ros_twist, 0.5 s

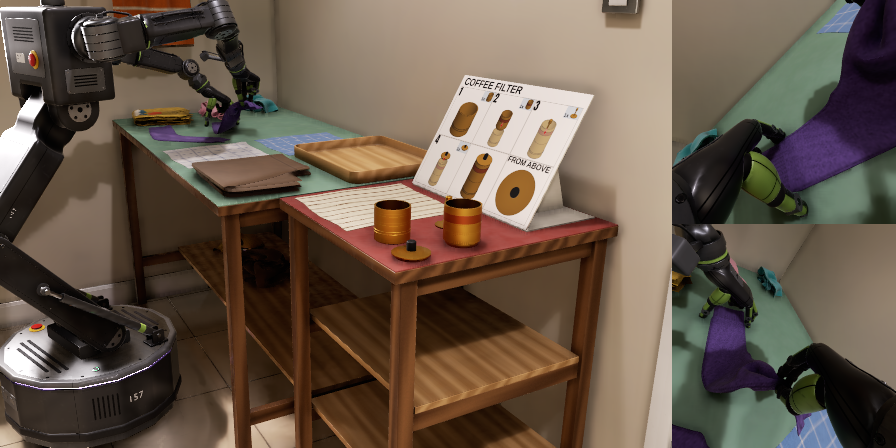R 645 -2 889, 5 3 -100, 92 39 6, 0, tips 17 44 122, 24 59 125, 5 57 125, -10 43 56, -22 42 51. L 705 205 794, 2 0 -100, -87 49 -2, 96, tips 15 9 124, 24 -102 125, 7 -101 125, -10 -41 66, -21 -39 59. Base. Camera -856 -1862 1243, 69 66 -31, 69 -72 -1

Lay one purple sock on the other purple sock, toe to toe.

right_twist: {linear: {x: 0.001, y: 0.000, z: -0.001}, angular: {x: 0.00, y: 0.00, z: 0.00}}
right_gripper: {position: 0.000}
right_thumb: {thumb_x: 0.000, thumb_y: 0.000, thumb_z: 0.000}
right_index: {index_x: 0.000, index_y: 0.000, index_z: 0.000}
right_middle: {middle_x: 0.000, middle_y: 0.000, middle_z: 0.000}
right_ring: {ring_x: 0.000, ring_y: 0.000, ring_z: 0.000}
right_little: {little_x: 0.000, little_y: 0.000, little_z: 0.000}
left_twist: {linear: {x: 0.002, y: -0.001, z: 0.003}, angular: {x: 0.00, y: 0.00, z: 0.00}}
left_gripper: {position: 0.067}
left_thumb: {thumb_x: 0.000, thumb_y: -0.032, thumb_z: 0.000}
left_index: {index_x: 0.000, index_y: 0.027, index_z: 0.000}
left_middle: {middle_x: -0.001, middle_y: 0.030, middle_z: 0.001}
left_ring: {ring_x: 0.000, ring_y: 0.000, ring_z: 0.000}
left_little: {little_x: 0.000, little_y: 0.000, little_z: 0.000}
cmd_vel: {linear: {x: 0.000, y: 0.000}, angular: {z: 0.000}}
